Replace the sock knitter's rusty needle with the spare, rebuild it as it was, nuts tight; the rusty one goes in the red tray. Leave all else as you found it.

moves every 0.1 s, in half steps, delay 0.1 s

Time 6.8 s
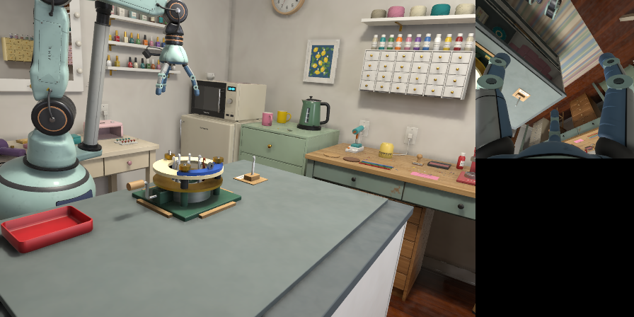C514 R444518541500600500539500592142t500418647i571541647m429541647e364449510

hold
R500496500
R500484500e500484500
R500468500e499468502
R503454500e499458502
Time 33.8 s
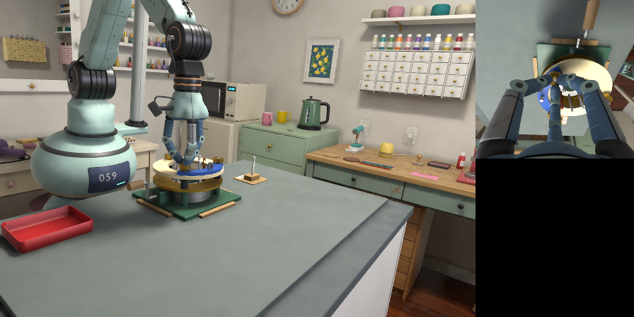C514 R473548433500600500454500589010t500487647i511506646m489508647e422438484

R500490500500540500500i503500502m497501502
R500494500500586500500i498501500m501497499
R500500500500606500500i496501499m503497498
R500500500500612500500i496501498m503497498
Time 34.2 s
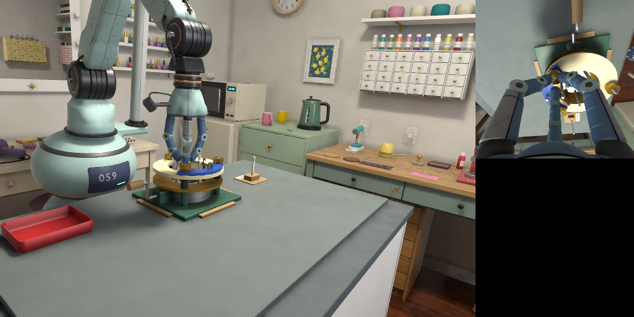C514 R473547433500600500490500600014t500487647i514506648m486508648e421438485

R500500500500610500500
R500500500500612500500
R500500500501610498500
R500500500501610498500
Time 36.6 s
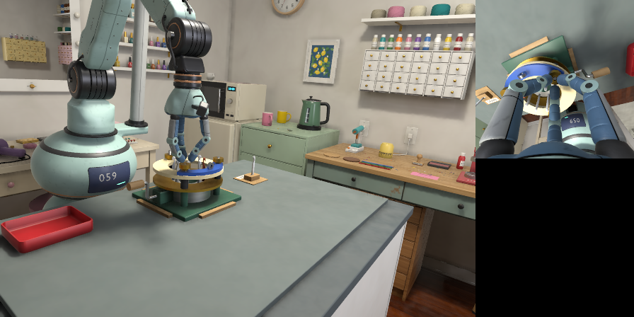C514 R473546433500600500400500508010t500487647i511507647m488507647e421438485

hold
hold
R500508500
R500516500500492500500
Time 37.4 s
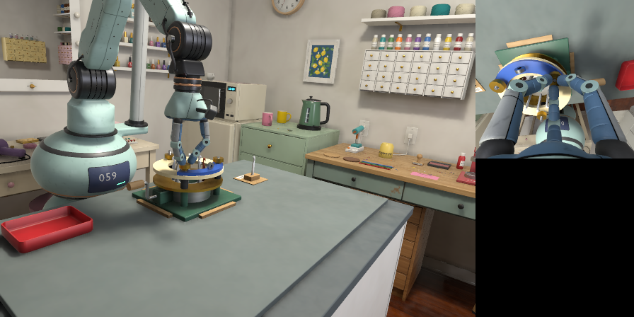C514 R473548433499600500404499470009t500487647i510507646m488505646e422438484

R500506500500388500500i501499501
R500506500500388500500i502499501m501503501
R500506500500388500500
R500508500500386500500i502499501
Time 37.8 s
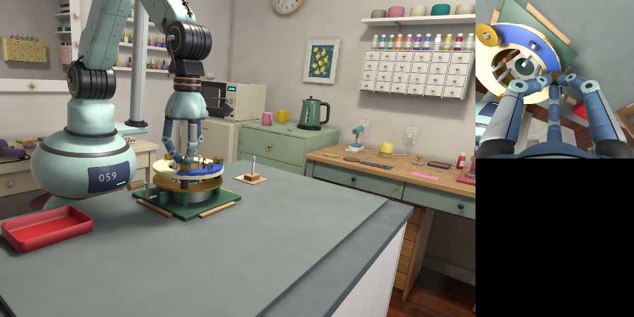C514 R473548433500600499457499410009t500487647i511507646m489505646e422438484

R502508501502386501500m500504501
R502508501501388503500
R500508500500390500500i502498501m500504501
R500508500500388500500m500505501
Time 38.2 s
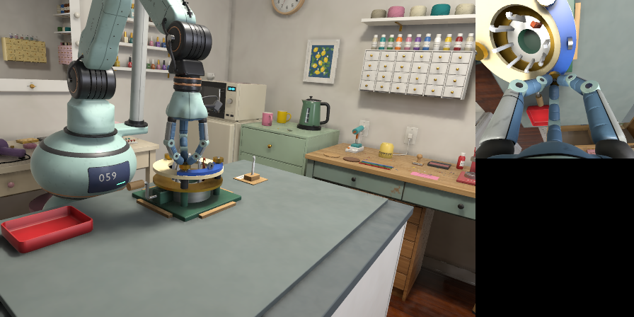C514 R473548433500600499538499407009t500487647i510507646m489505646e422438484

R500508500501388503500i503498501
R500508500501386503500
R500508500499388502500
R499508502500388500500
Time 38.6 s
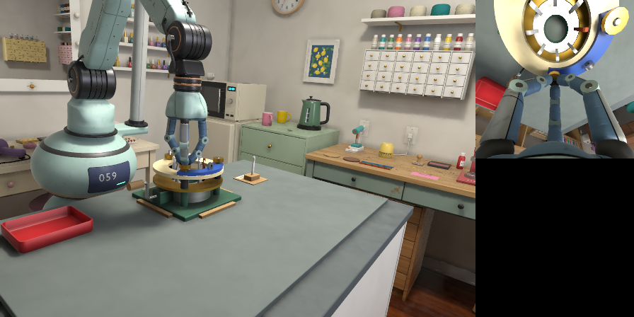C514 R473548433500600500594500465009t500487647i511506646m490507646e422438484

R499508502501388503500t500501499
R499508502501390503500i503499501
R500508500499388502500
R497508501499388502500i504499502m498503502
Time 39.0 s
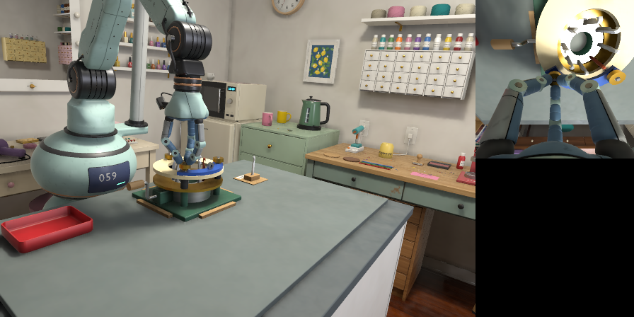C514 R473548433500600500590500544009t500486647i511506646m490507646e422438484

R497506501499386502500m498502502
R500508500500390500500
R500508500500390500500
R498508499499388502500m497502502
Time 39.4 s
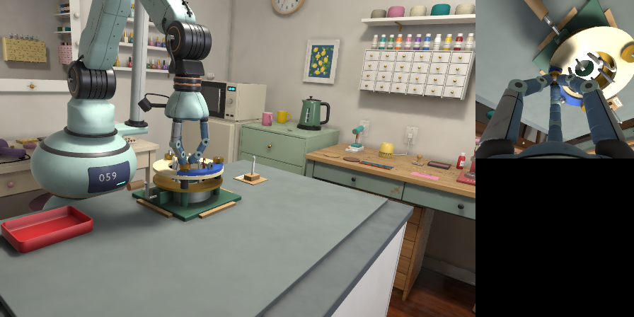C514 R473548433501600500528500596009t500487646i511506646m490507647e422438484

R498508499499388502500
R500506500499394502500
R500498500499434502500i505499502m496501502
R498490499
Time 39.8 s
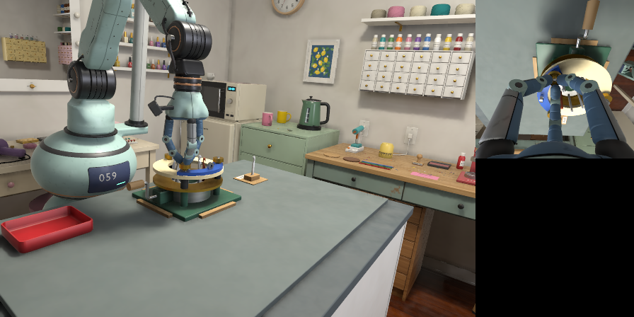C514 R473548433500600500454500589009t500487646i511506647m490507647e422438484

R500490500i503500501m497501501
Ri498501499m501499499
R500500500i497501498
Ri497501499
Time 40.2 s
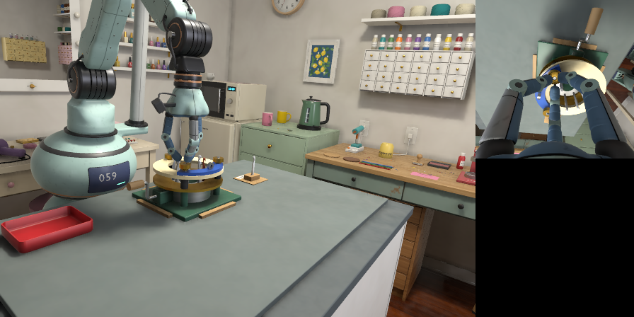C514 R473546433500600500450500586012t500487646i514506648m487508648e421438485

R500500500500506500500t500494500i504504499m496502499
R500500500501546498500t500488500i510506500m490505499
R500500500501590498500
R500502500500610500500
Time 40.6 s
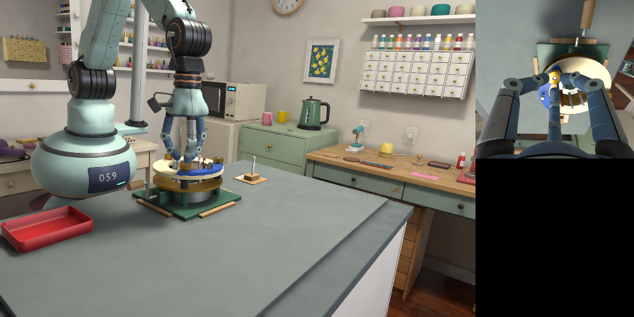C514 R473546433500600500471500596025t500479646i518510646m482510646e421438485

R500502500502612501500
R500500500502614501500
R500500500500616500500
R500500500500616500500
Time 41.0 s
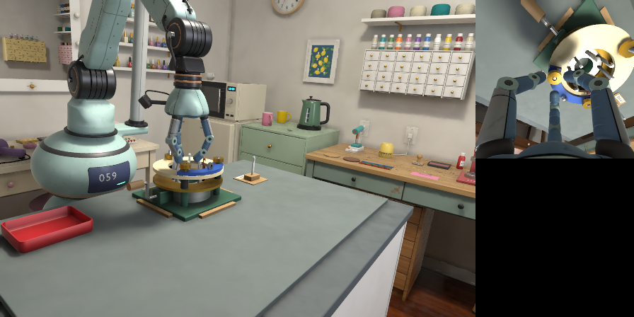C514 R473547433500600500552500585034t500475646i522512647m478512646e421438485

R500500500500614500500
R500500500500614500500
R500500500501614498500
R500500500501614498500
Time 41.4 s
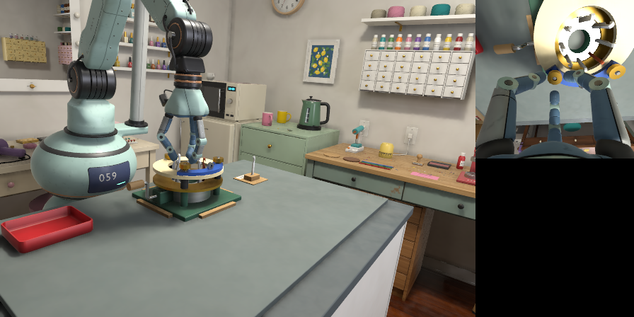C514 R473546433500600500598500518034t500475646i522512647m478512646e421438485

R500500500500614500500
R500500500500614500500
R500500500500614500500
R500500500501616498500
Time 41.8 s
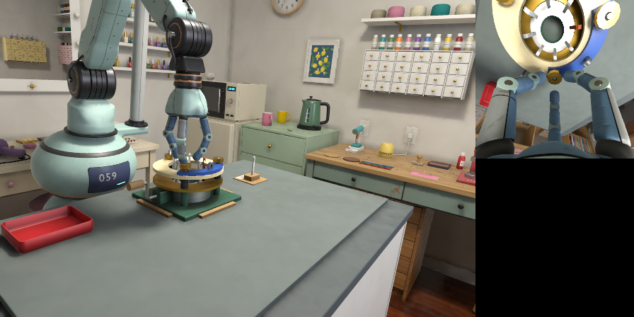C514 R473546433500600500578500438034t500475646i522512647m478512646e421438485

R500504500501608498500
R498518499500566500500
R500530500500524500500
R500524500
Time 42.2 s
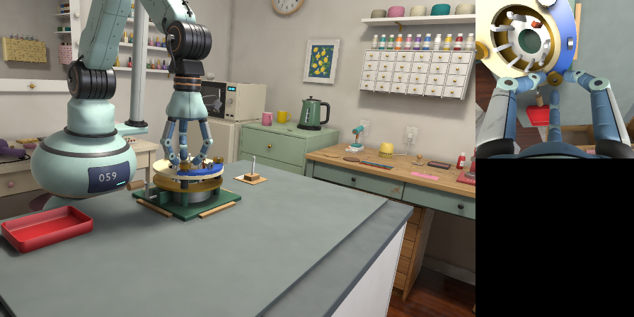C514 R473549433500600500528500404034t500475646i522512647m478512646e422438484

hold
hold
hold
Rt500507500i493496500m507496500
hold
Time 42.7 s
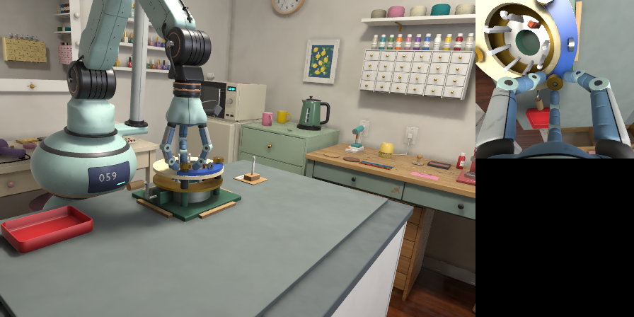C514 R473551433500600500527500404034t500475646i522512647m478512646e423439484

Ri494497500
Rt500504500i495498499m504498500
Rt500506500i493497498m506497499
Rt500508499i491496496m508496498
Rt500509498i489495495m510495496
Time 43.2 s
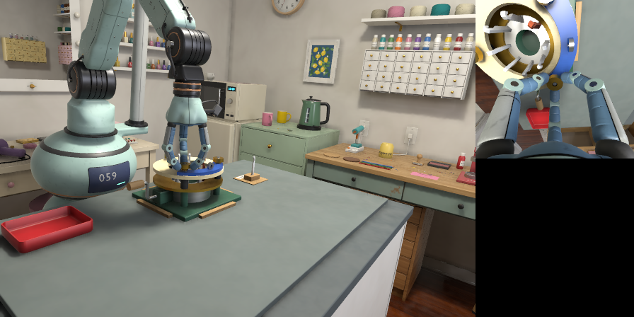C514 R473551433500600500528500404023t500481647i517510648m483510648e423439484

Rt500509497i487493494m511494495
Rt500509495i486492493m513493494
hold
hold
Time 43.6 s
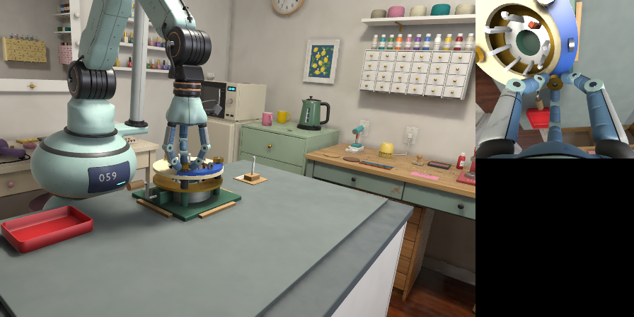C514 R473551433500600500528500404021t500482648i517510647m484510648e423439484

hold
R500500500500462500500
R500500500500424500500
R500500500500410500500
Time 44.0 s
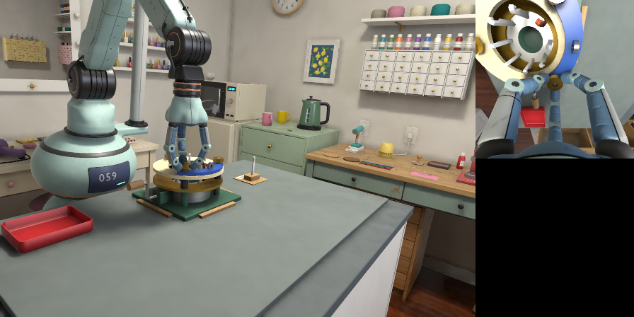C514 R473551433500600500546500411021t500482647i517510647m484510648e423439484

R500500500499412502500
R500498500499410502500
R501498498500408500500
R501498498500410500500
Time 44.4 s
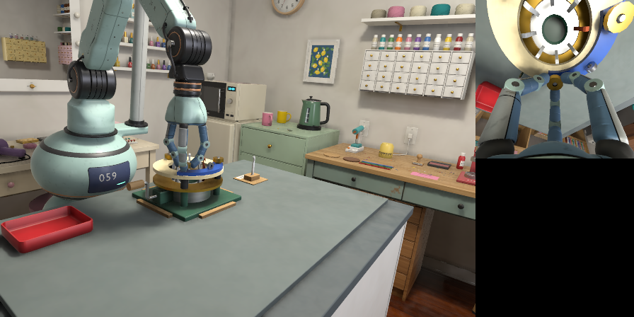C514 R473551433500600500591500459021t500482647i517510647m484510648e423439484

R500498500500416500500
R500492500500446500500
R500488500500478500500
R500482500
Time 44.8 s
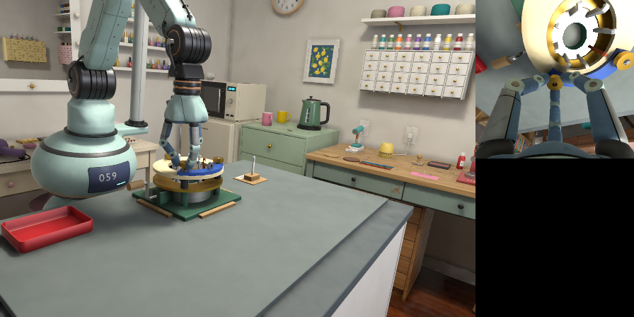C514 R473549433500600500600500506021t500482647i517510647m484510648e422439484

R500476500
R500482500
R500492500
hold
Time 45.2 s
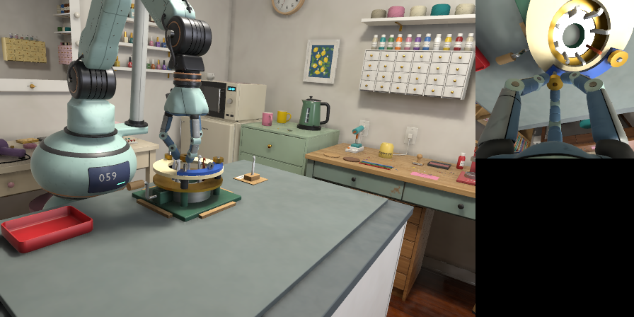C514 R473546433500600500600500507021t500482647i517510647m484510648e421437485

hold
R495492472500524500500
R487490441500548500500
R482504419500556500500
R480522409500556500500
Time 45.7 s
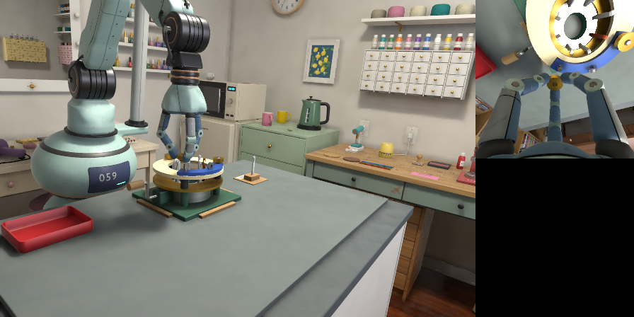C514 R472544427500600500599500490021t500482647i517510647m484510648e421439482

R481534408500556500500
R481540408500558500500
R481544408498558499500
R480546409498556499500
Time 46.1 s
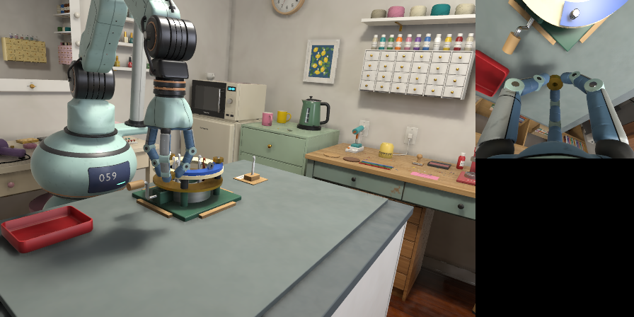C514 R468551407500600501586501449021t500482647i517510647m484510648e423449469

R481546412498554499500
R482548415498554499500
R482552415500556500500
R482552419500556500500
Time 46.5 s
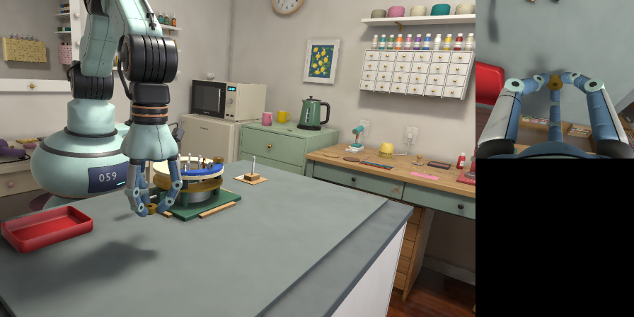C514 R463561388500600501558501418021t500482647i517510647m484510648e424463456

R486548434497556501500
R489544451497554501500
R494536475498534499500
R499530493
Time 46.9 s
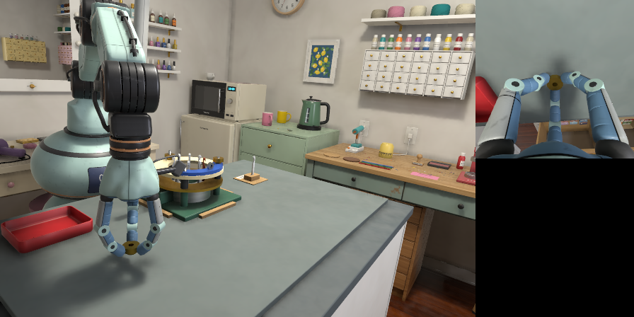C514 R460571373499600501520501402021t500482647i517510647m484510648e423481446

R500518500
R502510501
R500504500
R500504500
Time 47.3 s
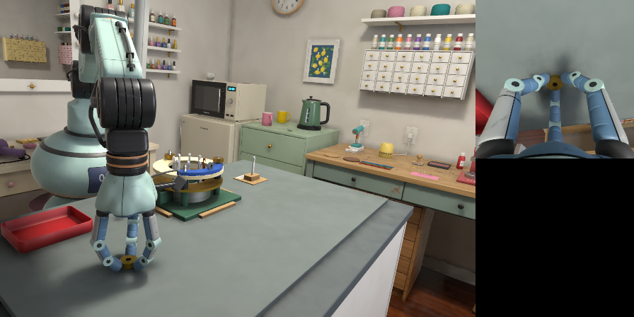C514 R460576372500600500515500401021t500482647i517510647m484510648e424484445

hold
hold
Rt500493500i502501500m498501500
Rt500488499i504502500m496502500
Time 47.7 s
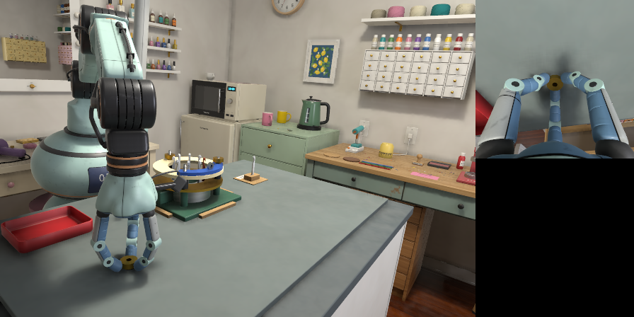C514 R460576372500600500515500401022t500482647i517510647m484510648e424484445

Rt500485499i504503500m495503500
Rt500495500m497502500
Rt500504501i499500500m498502501
Rt500507501i498499500m500501502
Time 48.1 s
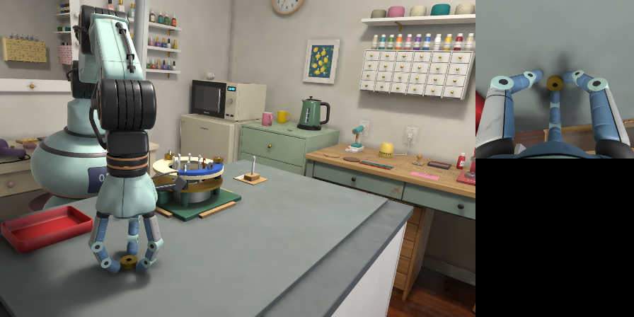C514 R460576372500600500515500401035t500470646i521512647m480512647e424484444

Rt500505500m502499502
Rm504499502
Rm505498500
Rt500501500m505498499
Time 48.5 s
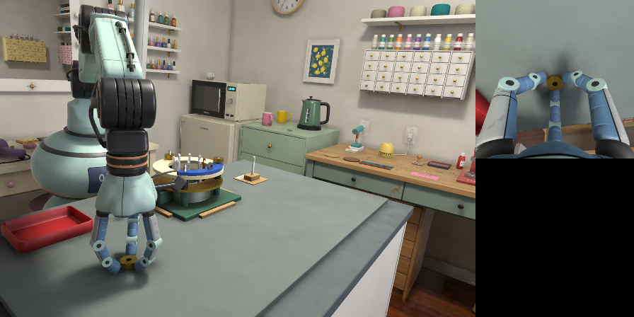C514 R460576372500600500515500401029t500476647i519511647m482511649e424483445

Rm504498497
Rm503499496
Rm500501496
R500492500t500498500i503501499m492504499
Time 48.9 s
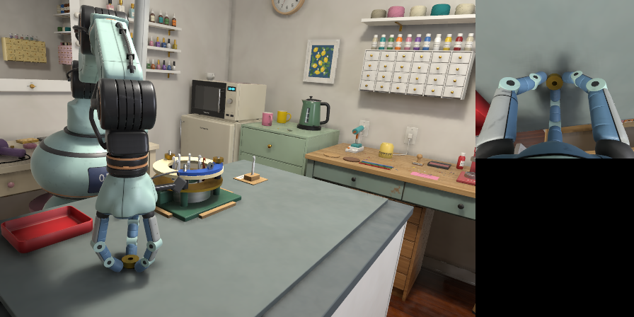C514 R460576372500600500515500401026t500477647i519511647m485509646e424484445

R500474500m493503501
R503454508
R510440527
R519434550
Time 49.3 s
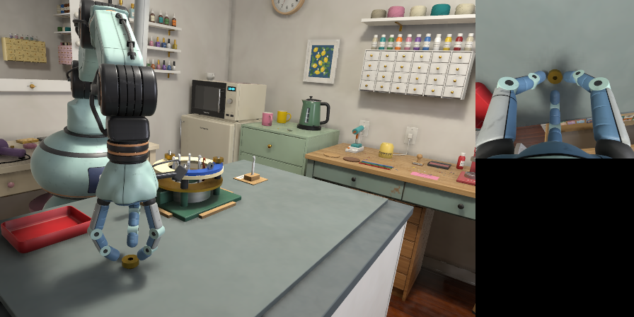C514 R461570373500600500515500401034t500475647i521512646m479513647e423480446

R528438572
R533442586
R534450593
R534456593
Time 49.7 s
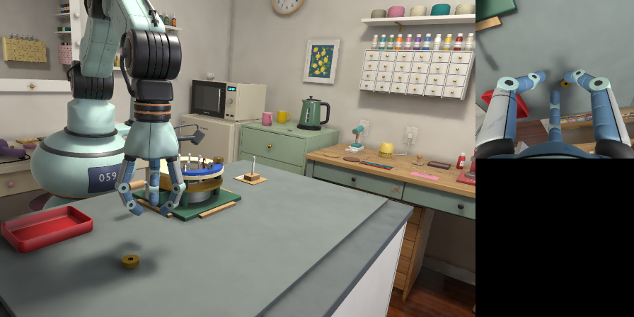C514 R467557389500600499515499401034t500475647i522512646m479513647e424463456

R534460593
R536464594
R535466595
R537468596
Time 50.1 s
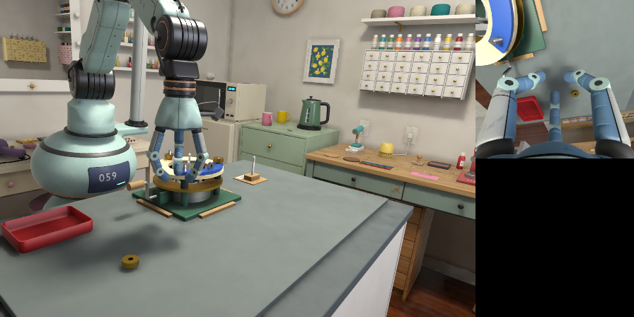C514 R474548410500600499515499401034t500475647i522512646m479513647e425450470

R536472598
R537476601
R536478598
R538484599
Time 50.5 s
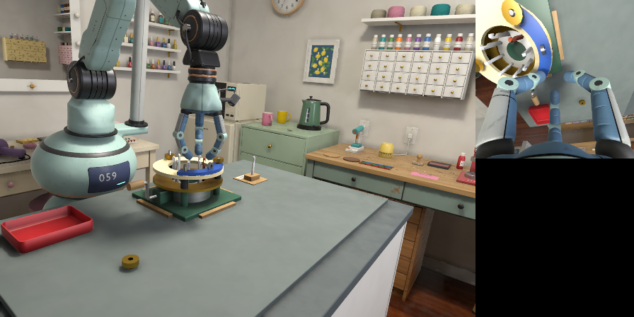C514 R482542431500600499515499401034t500475647i522512646m479513647e425441482

R538492599
R533504590
R525520566
R515526540
